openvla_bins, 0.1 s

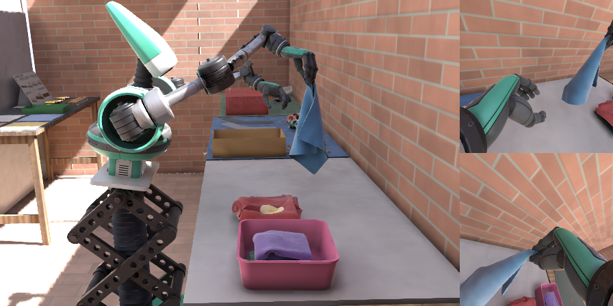R 276 -252 1564, 27 96 -1, 85 -24 -47, 0, tips 17 41 125, 22 53 126, 5 49 126, -13 47 122, -28 49 110. L 192 -201 1886, 8 86 -50, -99 14 8, 40, tips 15 -20 124, 21 -75 126, 4 -75 125, -12 -75 121, -28 -77 109. Base. Camera 600, -2 -96 -27

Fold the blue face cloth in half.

128 128 128 128 128 128 0 128 128 128 128 128 128 128 128 128 128 128 128 128 128 128 128 128 128 128 128 128 107 128 128 128 128 128 128 128 128 128 128 128 128 128 128 128 128 128 128
